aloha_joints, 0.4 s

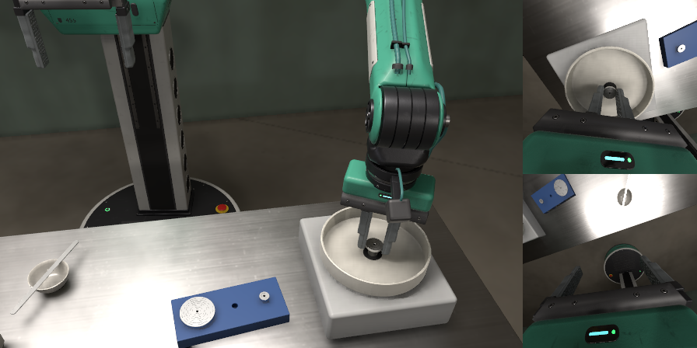R joints 114 2 -99 77 -65 88 -107, 569 106 314, 0 0 -100, 0 -100 0, 110. L joints 100 48 -121 59 109 -73 166, 711 510 91, 0 -1 -100, -35 -94 1, 24. Torso joints 655. Camera 1177 342 589, -78 1 -62, 1 100 0
[1.739, 0.835, -2.105, 1.031, 1.901, -1.281, 2.905, 0.21, 1.997, 0.035, -1.726, 1.344, -1.128, 1.540, -1.872, 1.00, 0.655]

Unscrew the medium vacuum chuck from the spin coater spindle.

[1.739, 0.836, -2.104, 1.029, 1.902, -1.283, 2.893, 0.31, 1.997, 0.036, -1.726, 1.345, -1.128, 1.540, -1.872, 1.00, 0.655]
